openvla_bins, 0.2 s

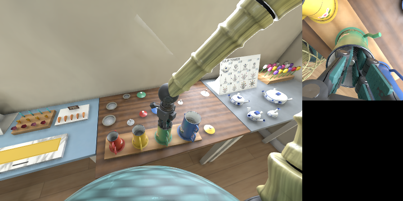R 73 132 632, 0 70 71, 68 -53 51, 11. Base. Camera 1490, 0 -70 -71

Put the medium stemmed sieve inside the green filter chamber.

128 128 128 128 128 128 60 128 128 128
